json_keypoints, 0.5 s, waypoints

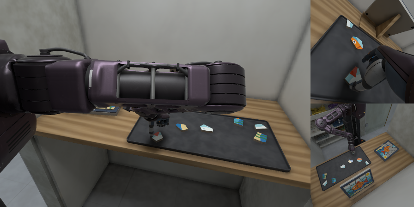R 334 -364 863, 3 -1 -100, 84 -53 3, 40, tips 13 3 105, 13 75 105, 5 37 62, -8 34 56, -18 32 50. Base. Camera -230 -351 1307, 87 -1 -50, -1 -100 0
{"arm": {"points": [331.0, -363.1, 983.1, 308.6, -348.3, 862.4, 359.6, -380.6, 864.0], "thumb": [12.9, 2.8, 104.7], "index": [12.5, 75.1, 105.5], "middle": [5.2, 36.5, 62.0], "ring": [-8.4, 33.6, 55.9], "little": [-18.1, 32.5, 50.3]}, "base": [0.0, 0.0, 0.000]}

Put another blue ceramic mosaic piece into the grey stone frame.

{"arm": {"points": [326.3, -362.5, 975.1, 303.5, -348.1, 854.3, 354.3, -380.7, 855.9], "thumb": [12.9, 2.5, 104.6], "index": [12.6, 75.2, 105.4], "middle": [5.2, 36.1, 61.7], "ring": [-8.4, 33.6, 55.8], "little": [-17.9, 32.4, 50.3]}, "base": [0.2, -0.1, 0.000]}
